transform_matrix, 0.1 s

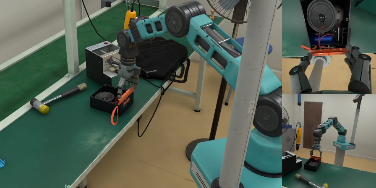R 600 259 846, 4 5 -100, 71 -70 0, 83, tips 0 -50 122, 19 47 123, 0 47 123, -19 47 123. Camera -690 643 1657, 80 -28 -53, -31 -95 3
matrix: 0.704 0.709 0.039 0.600 0.708 -0.705 0.046 0.259 0.060 -0.005 -0.998 0.846; gripper: 0.083; thumb: 0.000 -0.050 0.122; index: 0.019 0.047 0.123; middle: 0.000 0.047 0.123; ring: -0.019 0.047 0.123

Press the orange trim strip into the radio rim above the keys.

matrix: 0.703 0.710 0.039 0.600 0.708 -0.705 0.046 0.259 0.061 -0.005 -0.998 0.836; gripper: 0.082; thumb: 0.000 -0.049 0.122; middle: 0.000 0.048 0.123
